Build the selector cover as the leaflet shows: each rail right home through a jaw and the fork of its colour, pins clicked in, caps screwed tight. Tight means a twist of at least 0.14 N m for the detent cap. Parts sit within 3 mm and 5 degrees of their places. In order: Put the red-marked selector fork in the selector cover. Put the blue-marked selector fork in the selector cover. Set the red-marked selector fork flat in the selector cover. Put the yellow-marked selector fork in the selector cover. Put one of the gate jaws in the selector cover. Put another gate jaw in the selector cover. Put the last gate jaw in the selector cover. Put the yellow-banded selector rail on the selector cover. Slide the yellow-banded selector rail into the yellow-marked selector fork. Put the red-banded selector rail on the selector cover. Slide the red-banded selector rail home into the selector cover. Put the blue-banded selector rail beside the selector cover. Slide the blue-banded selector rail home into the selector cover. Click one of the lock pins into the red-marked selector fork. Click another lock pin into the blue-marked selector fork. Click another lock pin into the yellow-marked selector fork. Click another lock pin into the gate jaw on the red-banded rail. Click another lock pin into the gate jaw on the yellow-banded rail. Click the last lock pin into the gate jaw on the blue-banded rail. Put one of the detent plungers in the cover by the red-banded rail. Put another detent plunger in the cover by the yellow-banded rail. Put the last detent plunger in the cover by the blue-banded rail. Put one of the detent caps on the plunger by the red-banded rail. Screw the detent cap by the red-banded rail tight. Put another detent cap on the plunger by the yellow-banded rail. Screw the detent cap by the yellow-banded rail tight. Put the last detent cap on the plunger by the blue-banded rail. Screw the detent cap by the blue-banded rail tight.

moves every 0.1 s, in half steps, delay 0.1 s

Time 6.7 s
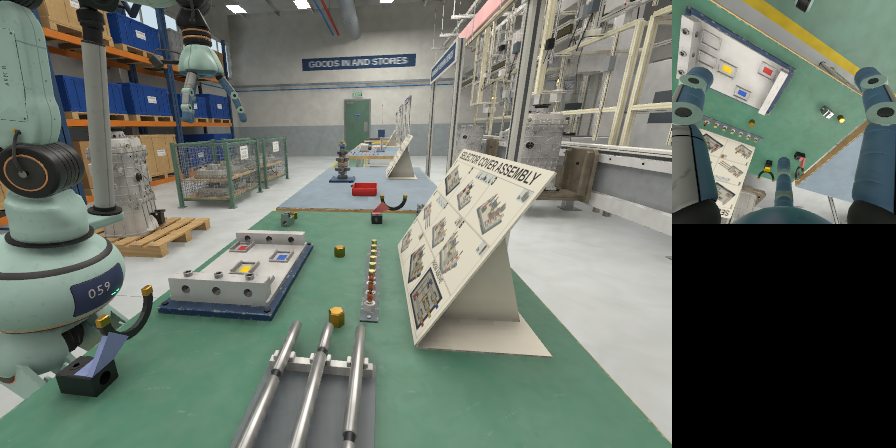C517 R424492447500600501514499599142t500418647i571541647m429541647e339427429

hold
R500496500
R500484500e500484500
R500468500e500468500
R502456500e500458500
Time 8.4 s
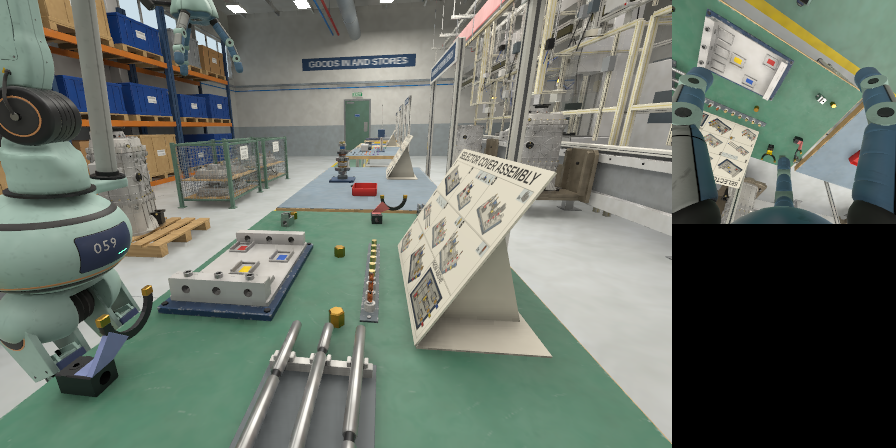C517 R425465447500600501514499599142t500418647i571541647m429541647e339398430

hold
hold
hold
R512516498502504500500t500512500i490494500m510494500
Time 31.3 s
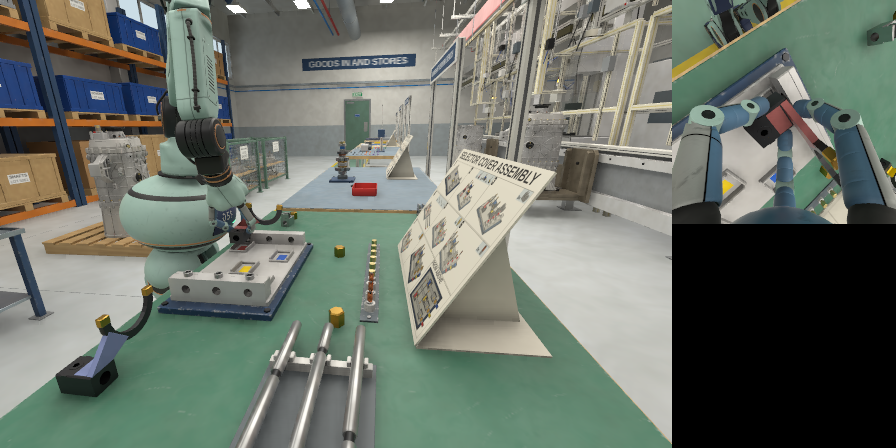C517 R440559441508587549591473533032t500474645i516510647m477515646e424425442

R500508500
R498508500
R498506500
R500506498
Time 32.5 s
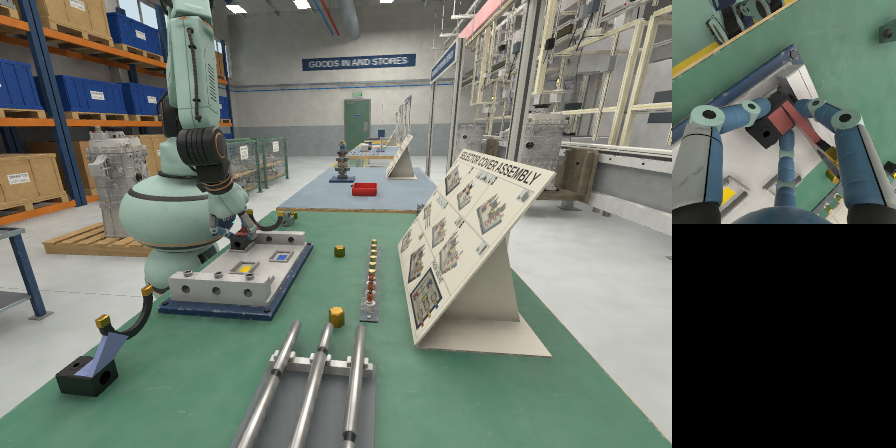C517 R440563440508588546591475534031t500476645i516511647m478517646e425427441

R498502504490500502500
hold
R498502502498500500500
hold
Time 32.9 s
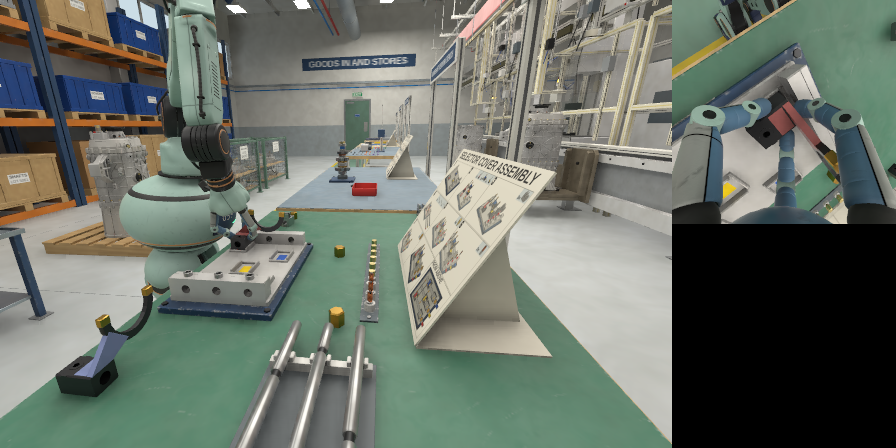C517 R440563440507591542591477535031t500477645i516511647m478517646e426425442

hold
R498504502t500506498i500499500m509492496
Rt500499500i499500500m501500500
Rt500498500i502501500m498501500
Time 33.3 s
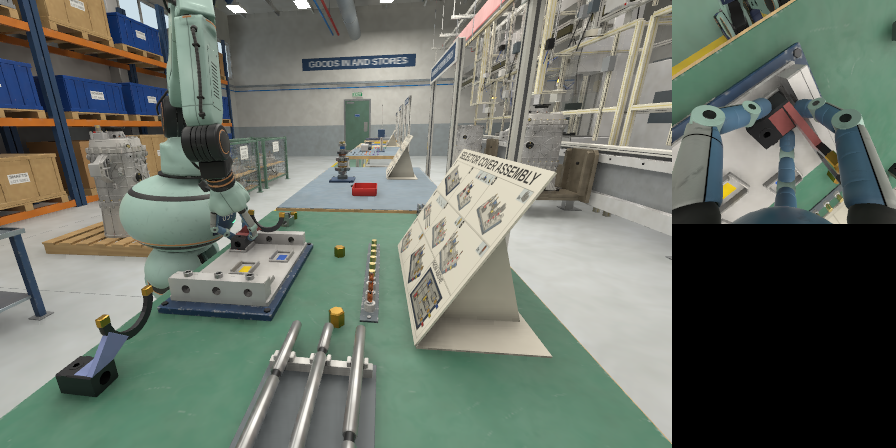C517 R440563441507591542591477535033t500477644i517512648m477519646e426425442

Rt500495500i503501499m497501500
Rt500490501i512506499m493501500
Rt500492501i515506498m492500499
Rt500495501m493498499
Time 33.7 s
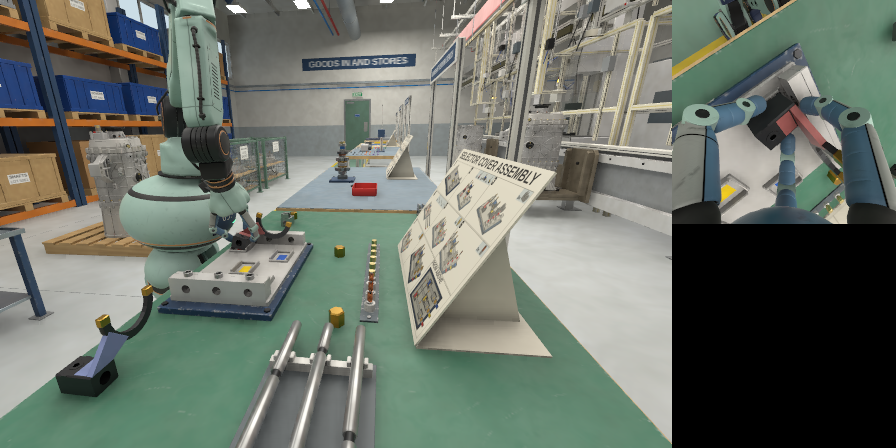C517 R440564441507591542591477535052t500468645i527517647m469522647e426426442

Rt500498501i504501499m495497499
R500490498i499500500m497496500
R500474494t500499501i498499501m499496500
R495468472496496498500m501498500
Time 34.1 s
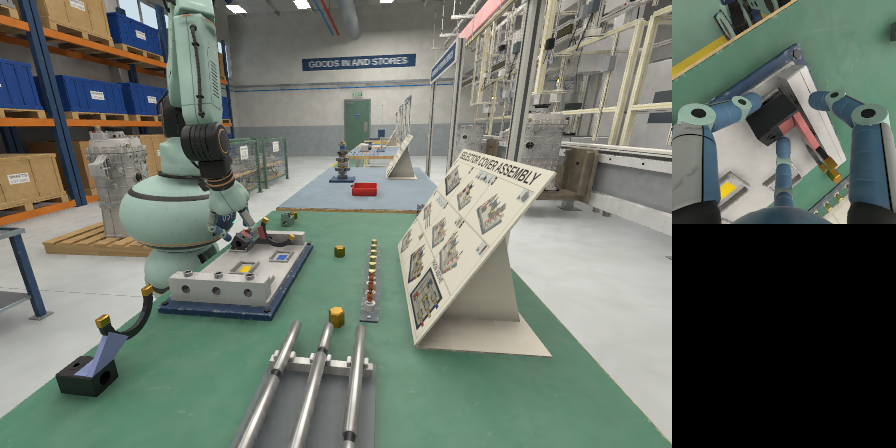C517 R440561440507591542591477535058t500466646i531518646m464518646e425424444

R490470442492494494500m505499500
R485476411488490490500m505500500
R482480391484488487500
R480484379482488487500
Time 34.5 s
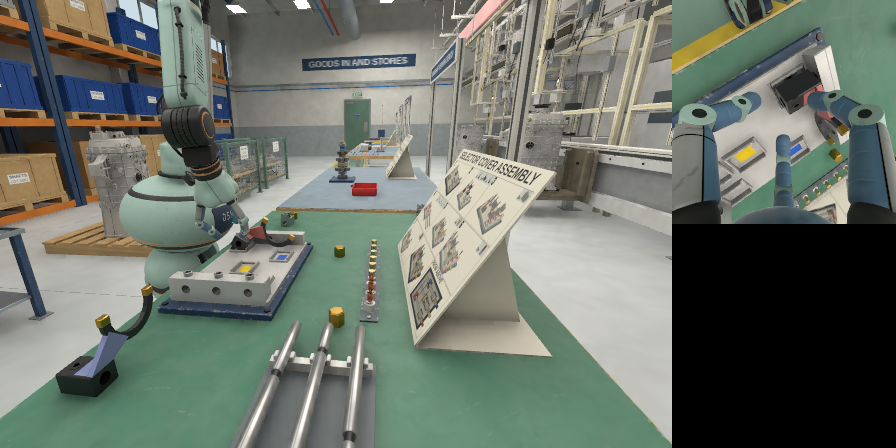C517 R437555422511593535586473543055t500465647i530518647m469518646e418422442

R478486377482486487500
R478486377480486487500
R478486375480486487500
R478486375480486489500
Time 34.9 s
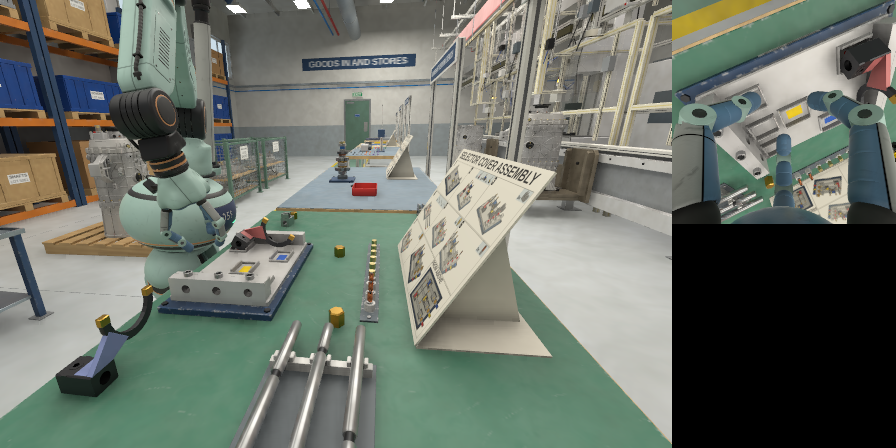C517 R433552395518596524578472555055t500465647i530518647m469518646e412426434

R478486375480486489500
R480486375478488489500
R480488377478488489500
R480488377478486489500
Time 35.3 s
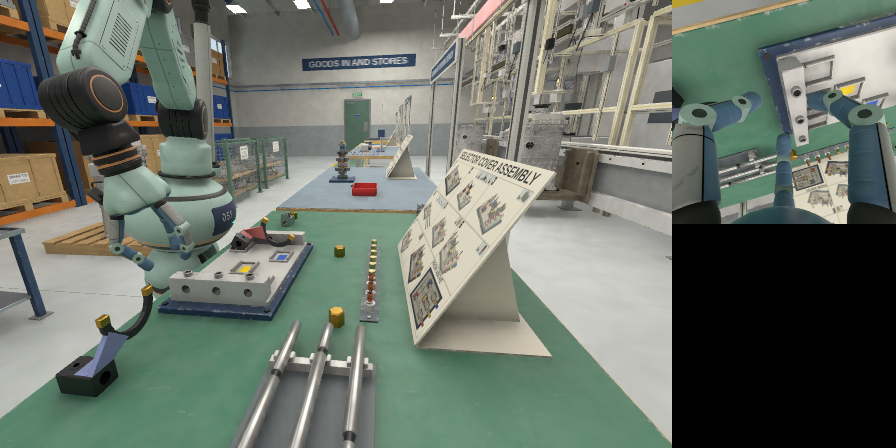C517 R429549368523596512570475567055t500465647i530518647m469518646e406433426

R480488381478486491500
R482490391480490491500
R485494403482490493500
R487500420484492493500
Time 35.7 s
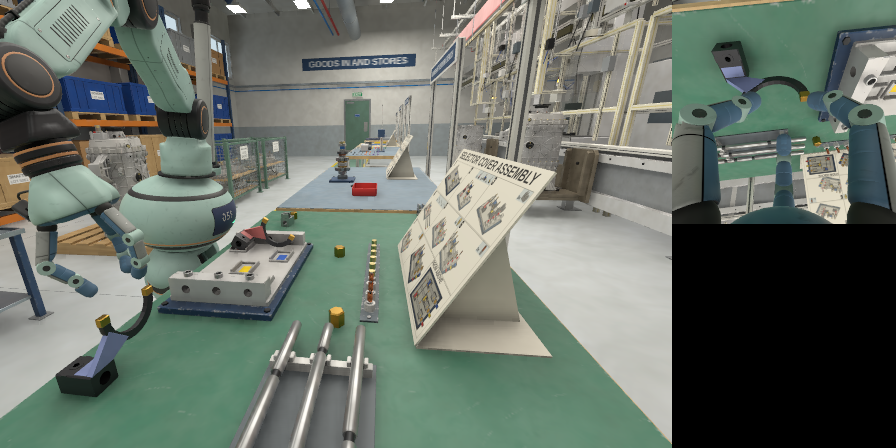C517 R425546344528596502562480576055t500465647i530518647m469518646e401443418

R490506436486494496500
R494514452490496496500
R497520472494498498500
R498518488
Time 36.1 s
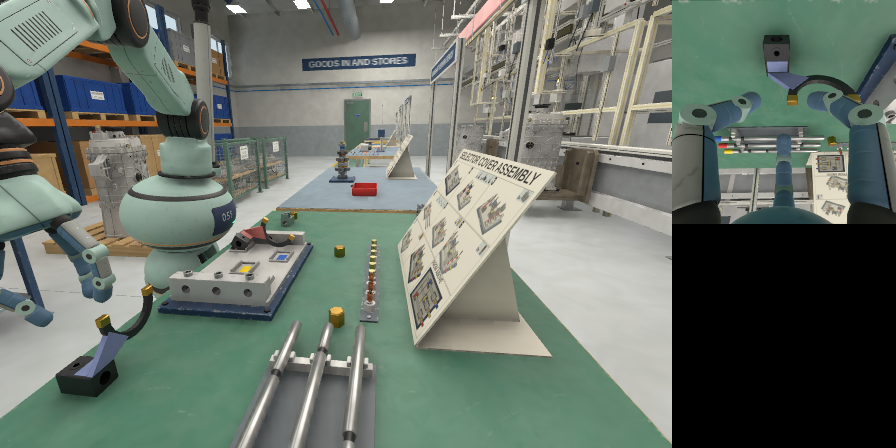C517 R423549333531595497559484579055t500465647i530518647m469518646e399451413

hold
hold
hold
hold
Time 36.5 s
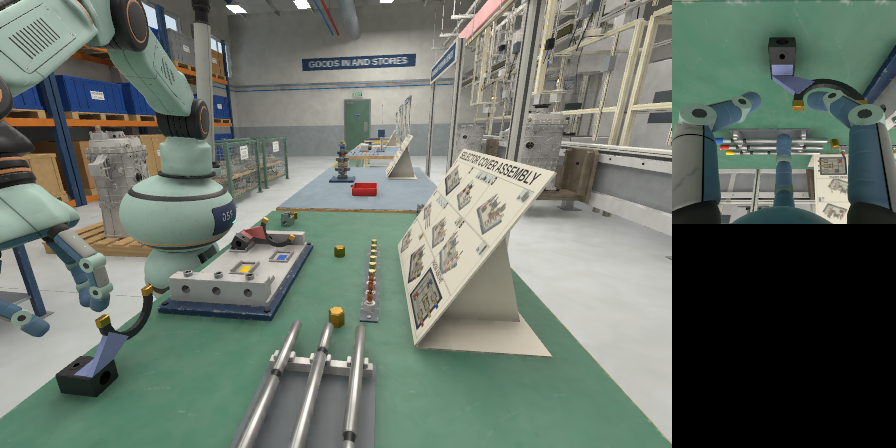C517 R423550333531595496559484579055t500465647i530518647m469518646e399451413

R502518496t500497500i502501500m498501501
R506538496500498498500
R506560496m498501500
R502568496498500498500
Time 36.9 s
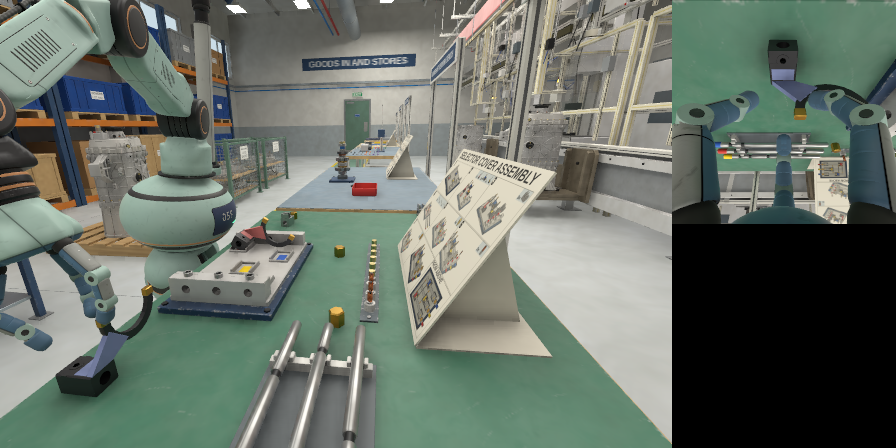C517 R424557332532595496558484580059t500462647i532519647m467519647e399456410

R500566500
R500554500
R500538500
R500528500
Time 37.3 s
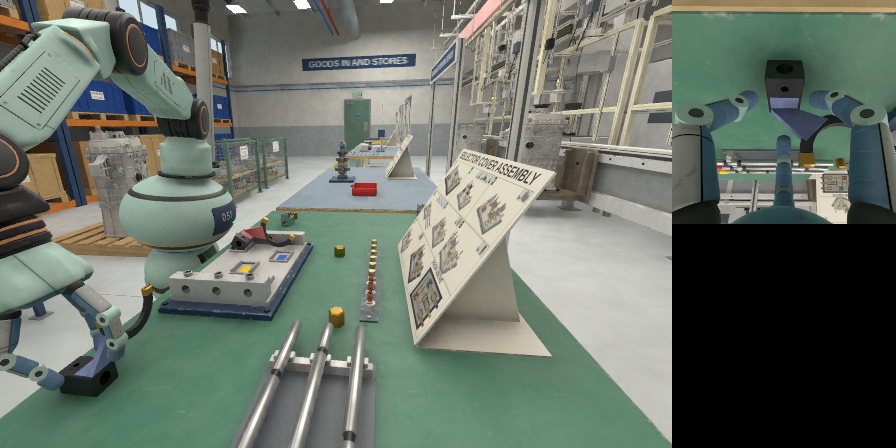C517 R424569332533594496558484580060t500462647i532519647m467519647e399464408

R500512500
hold
hold
Rt500506500i494497500m505497500
Rt500512500i489494500m510494500
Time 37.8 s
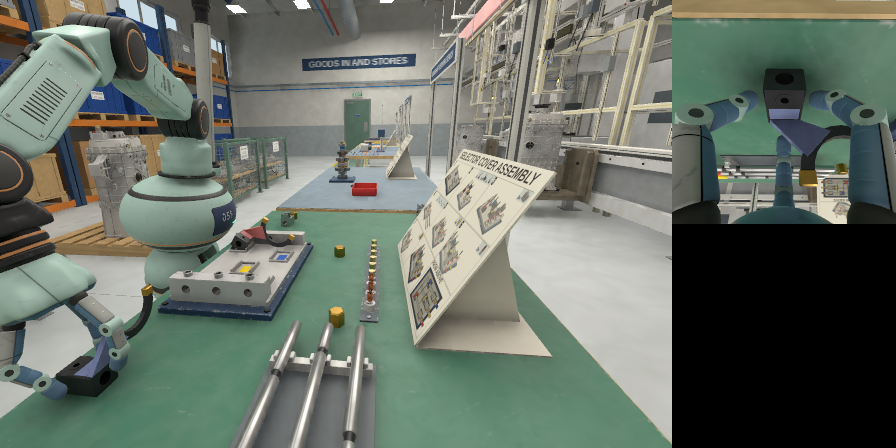C517 R424571332533594495558484580059t500462647i532519647m467519647e399465407

Rt500512500i489493500m510494500
Rt500513500i489493500m511494500
Rt500504498i494496497m504498498
Rt500513494i482489490m514492493
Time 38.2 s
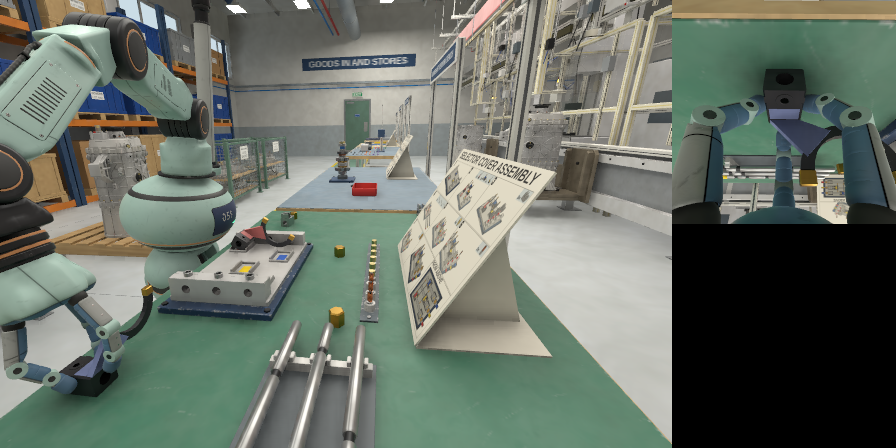C517 R424571332533594495558484580037t500474648i524515649m479512647e399464407

Rt500521489i472482482m522488486
Rt500524488i470480480m523487486
Rt500521490i475481484m518490489
Rt500517492i479482487m514493492
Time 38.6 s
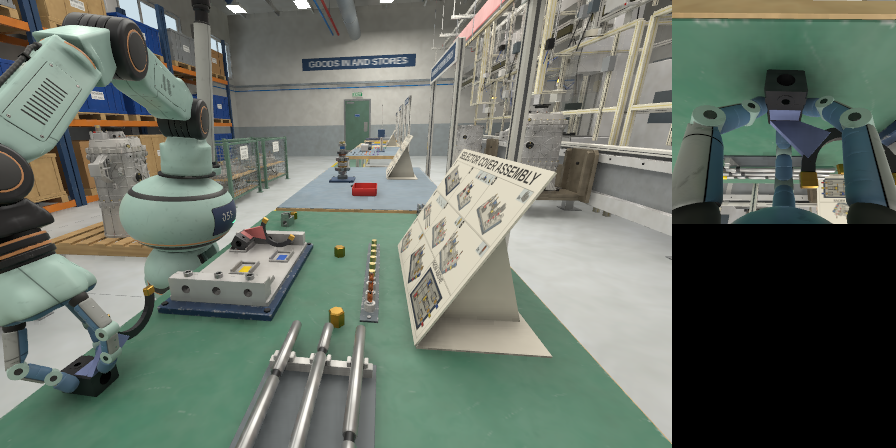C517 R424571332532594495558484580031t500475646i521516646m483509644e399465407

Rt500516493i481483489m512494494
Ri481482488
hold
hold
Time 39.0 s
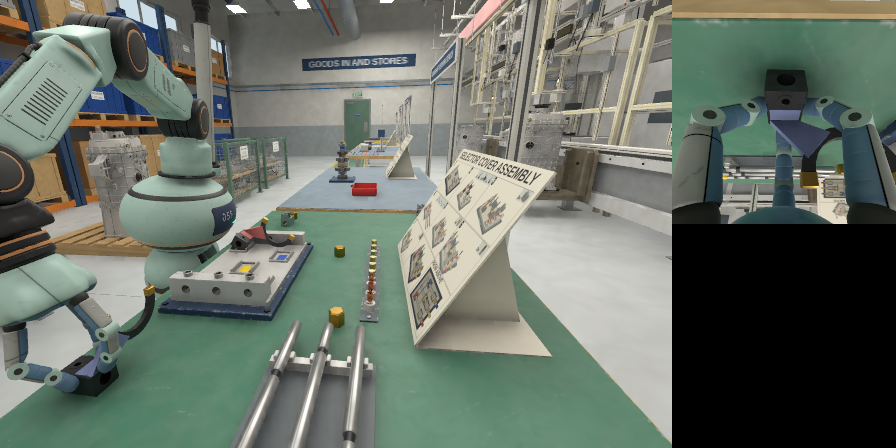C517 R424571332532595495558484580032t500475646i521515646m483510644e399465407

hold
hold
Ri482481488
R498496500
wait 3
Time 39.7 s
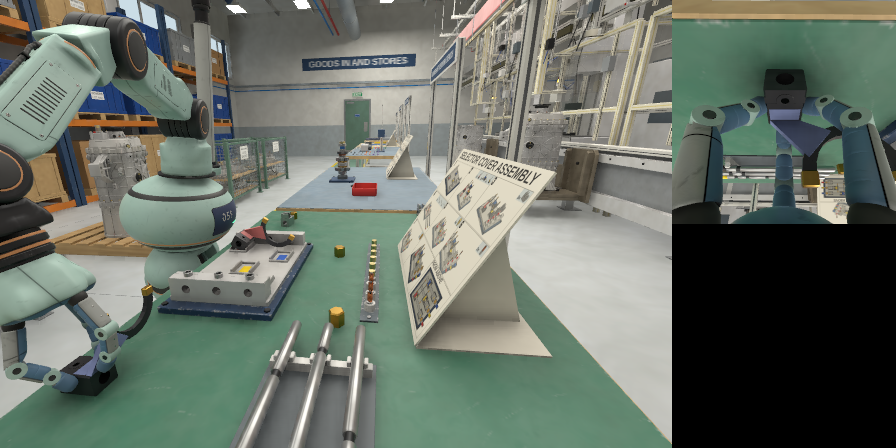C517 R424571332532594495558484580032t500474646i522515646m483510644e399464407

Ri486486492m506496501
hold
Rm506496501
Rm506495501
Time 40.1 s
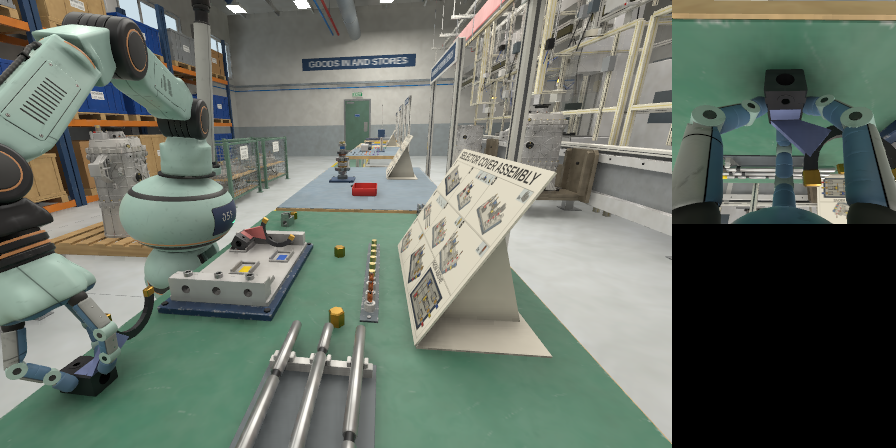C517 R424571332533594495558484580032t500475646i523515647m483510647e399464407

Ri485485492m507495500
Rm508494498
hold
hold
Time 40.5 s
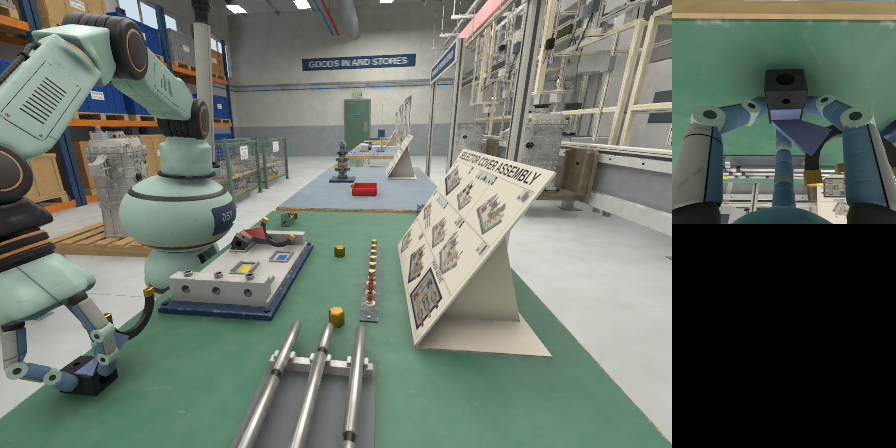C517 R424571332533594495558484580031t500475646i523515647m484509649e399464407

hold
R500496502
R500490502
R500472500
R502450500502502500500
R504418506506510500500
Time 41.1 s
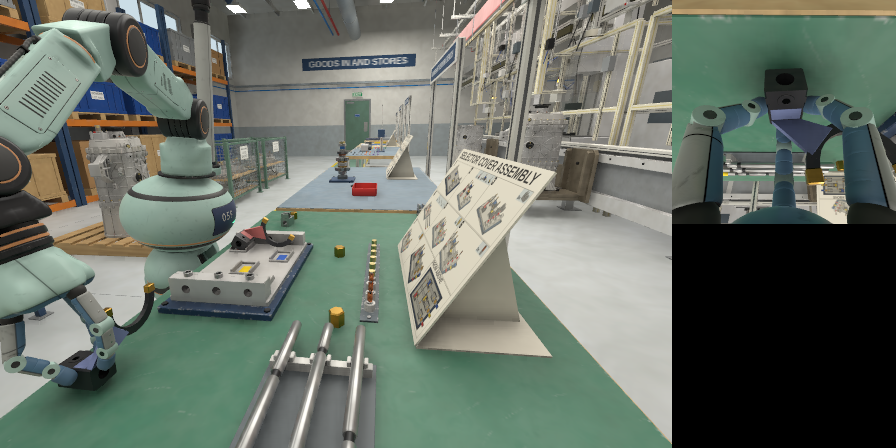C517 R424566332533594495558484580031t500475646i523515647m484509649e399461409

R509402518510524500500
R521412541524556503500
R532434561538586505500
R540466571542600507500
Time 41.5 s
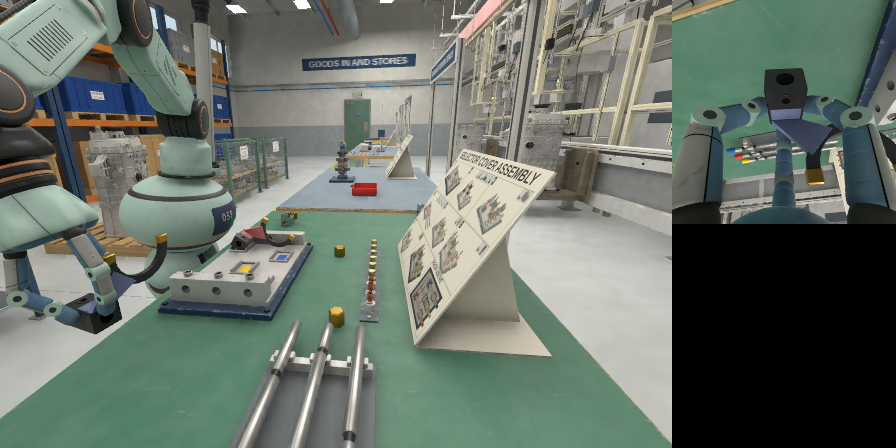C517 R428548340530595499584475548031t500475646i523515647m484509649e402446416

R542486575544606509500
R540496575542606511500
R538496575540606513500
R540496575538606515500
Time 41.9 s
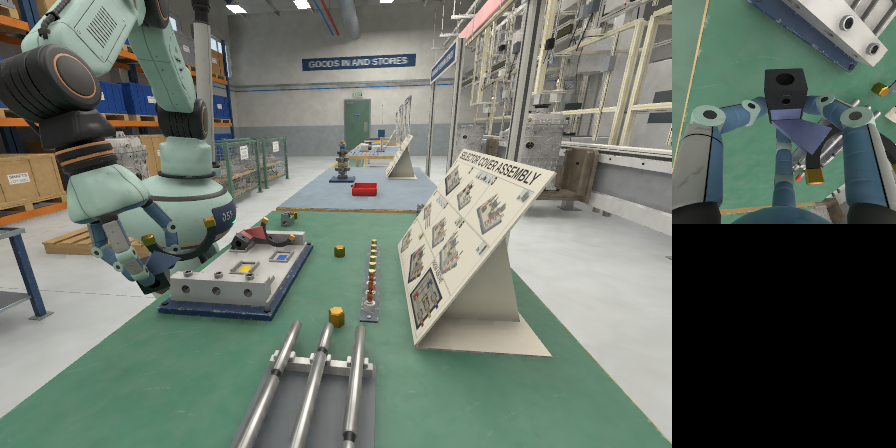C517 R436547357524597507592480466031t500475646i523515647m484509650e409438423

R540496575537608517500
R540496573535606521500
R540494573533606523500
R538496573529606525500m498501498
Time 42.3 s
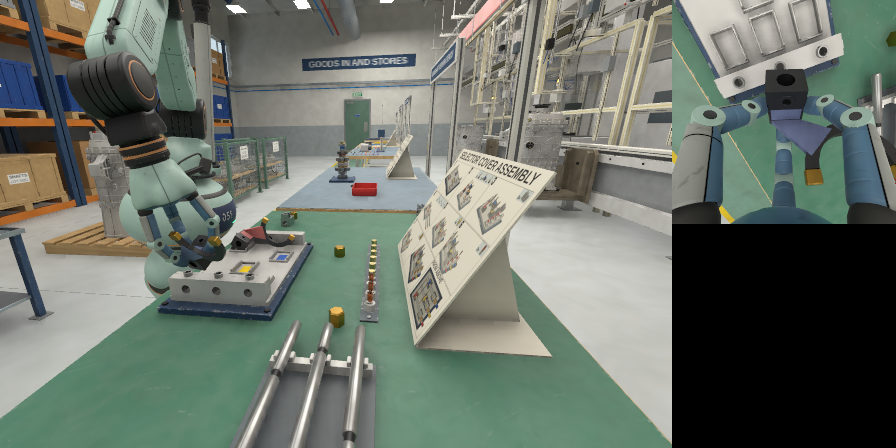C517 R444547373517597516539508408031t500475646i523516647m484509650e415433429

R538496573529608527500m495504499
R538496573527608529500m494504499
R540496575525608531500t500514494i486482491m497502498
R540494575525608535500t500513494i488483493m503498497
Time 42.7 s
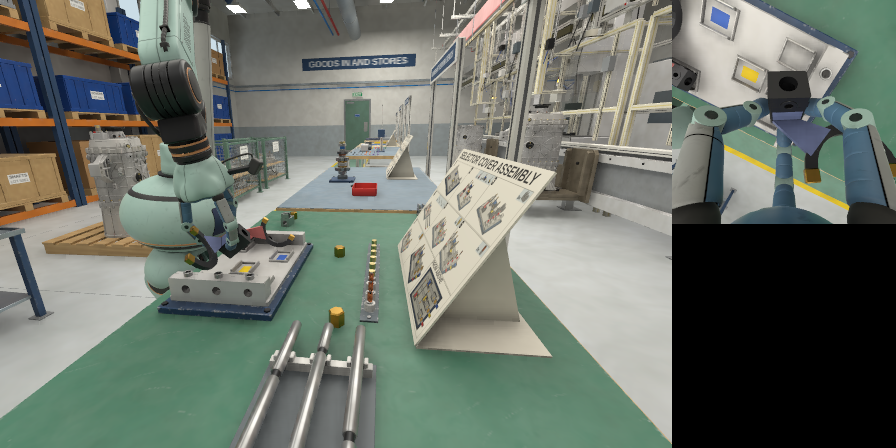C517 R453546390512596524458527413035t500477645i522518647m478513648e421429435

R538494573523606537500m506496498
R538496573521604539500
R538496573519604541500
R538496571517604543500m509494498
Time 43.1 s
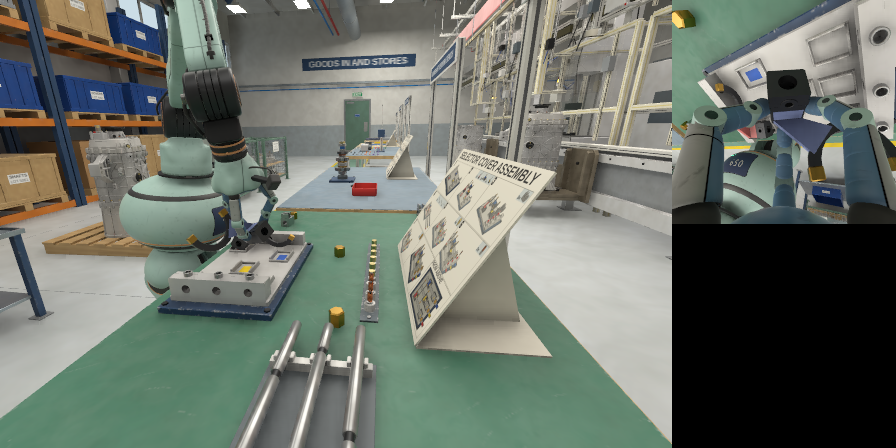C517 R461546406506594533405515474033t500477645i524517648m481512647e427427441

R538498571515600545500i485484492
R534506563513590540500m509493498
R528518555509578536500i483485491m510491496
R519534541507556528500i483486491m511490494
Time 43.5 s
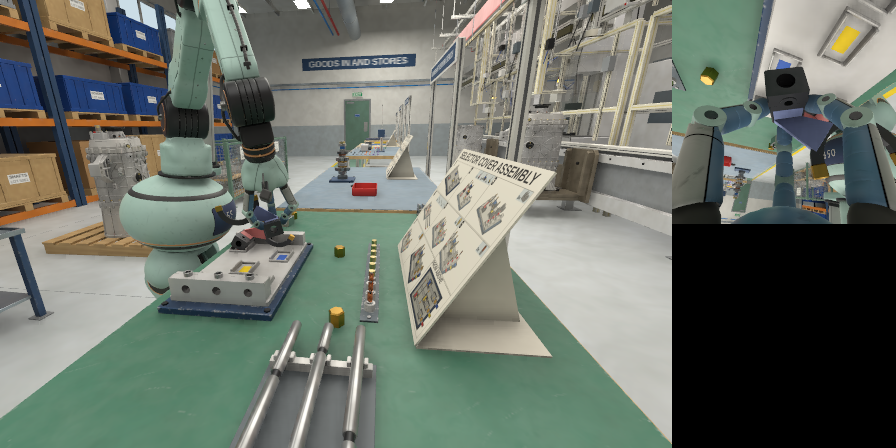C517 R468548420501592539410484540032t500477645i525516648m483510648e433428445

R513546528505538520500i482486491m511490493
R508544512502520510500
R502530502500506504500
R498514500
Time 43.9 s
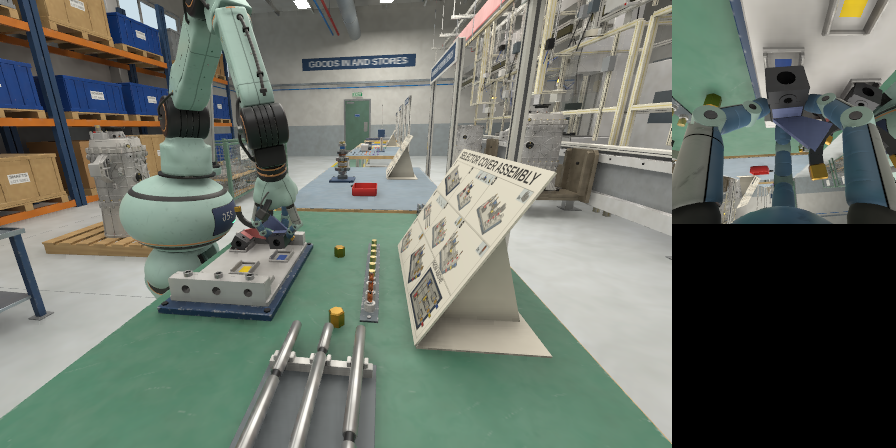C517 R470557424500591541421475555031t500477645i525515648m484508647e437433443

R498504500500500500500
hold
R500496500
hold
R502500502502500504500
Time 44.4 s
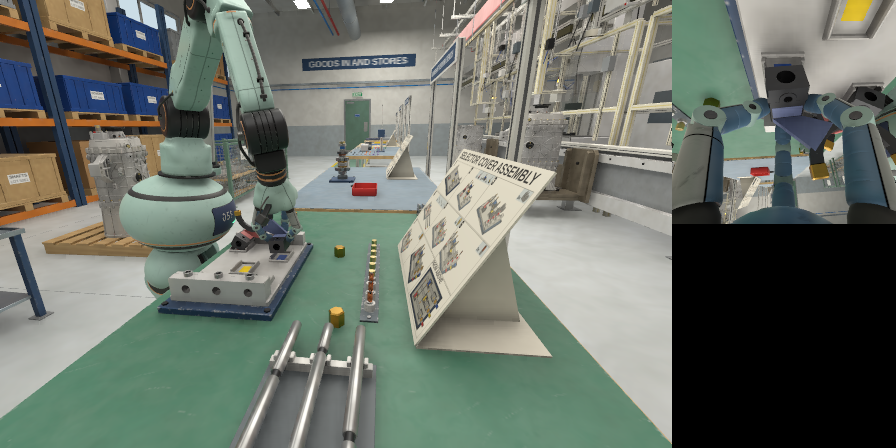C517 R469558424500591541420475555031t500477645i525515648m484508647e437434443

R504504504504500508500
R506506504504500508500
R504506504504500506500
R502506502
